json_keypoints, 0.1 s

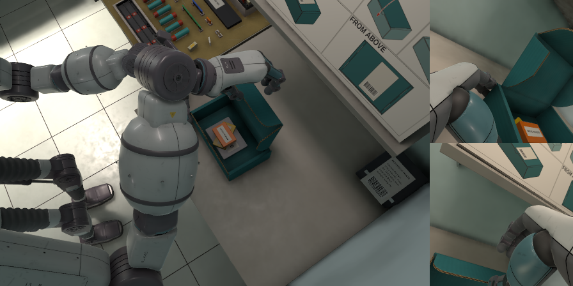R 773 -130 270, 24 -2 -97, 97 -7 24, 44, tips 21 26 153, 29 90 155, 6 90 154. L 693 -27 45, 17 -92 -36, -98 -18 0, 119, tips 21 15 150, 30 -137 150, 6 -135 153. Base. Camera 613 -455 934, 6 33 -94, 94 -34 -6
{"right": {"points": [744.0, -127.8, 386.7, 741.8, -127.3, 262.6, 803.8, -131.9, 278.0], "thumb": [21.4, 25.8, 153.1], "index": [29.5, 90.2, 154.6], "middle": [6.3, 90.5, 154.4]}, "left": {"points": [672.7, 82.9, 88.0, 624.7, -39.6, 44.3, 761.4, -14.6, 45.0], "thumb": [21.2, 15.5, 150.4], "index": [30.3, -136.7, 149.8], "middle": [6.1, -134.7, 152.7]}, "base": [0.0, 0.0, 0.000]}

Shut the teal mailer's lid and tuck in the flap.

{"right": {"points": [760.9, -125.8, 386.9, 751.8, -125.1, 263.0, 814.7, -129.8, 275.1], "thumb": [21.8, 25.3, 152.8], "index": [29.6, 89.9, 154.7]}, "left": {"points": [672.7, 82.9, 87.8, 626.5, -39.3, 43.7, 760.1, -14.7, 45.0], "thumb": [18.2, -9.5, 152.4], "index": [31.3, -106.7, 156.8], "middle": [5.1, -117.7, 153.7]}, "base": [0.1, 0.0, 0.000]}
